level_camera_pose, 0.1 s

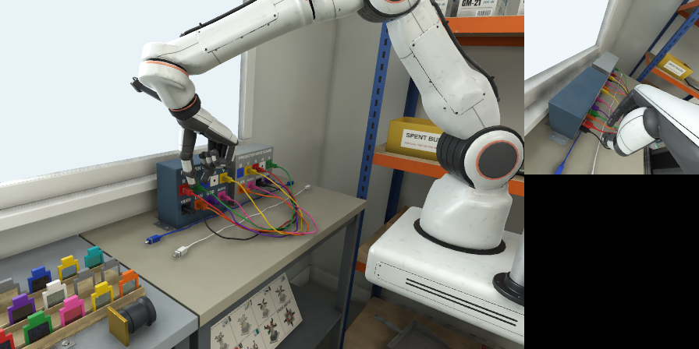R -137 267 799, -11 99 8, 64 1 77, 5, tips 21 48 176, 22 85 178, 9 62 106, -14 57 94, -30 56 84. Base. Camera 427, 2 30 95, 100 -6 0
R466567450489599508564501577005t500500500i500500500m500500500r500500500l500500500 B500500500

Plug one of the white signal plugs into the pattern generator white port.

R466567448488599506551501586005l501499500
